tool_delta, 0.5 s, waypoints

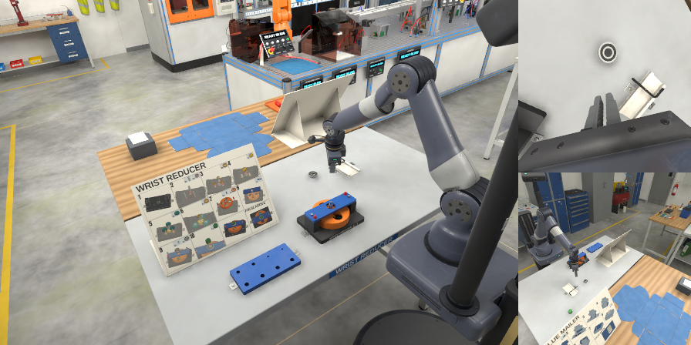R 231 769 1134, 2 98 22, 6 -22 97, 8. Base. Camera 834, -4 56 83, 100 8 0

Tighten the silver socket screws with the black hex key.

R448598542490518433501
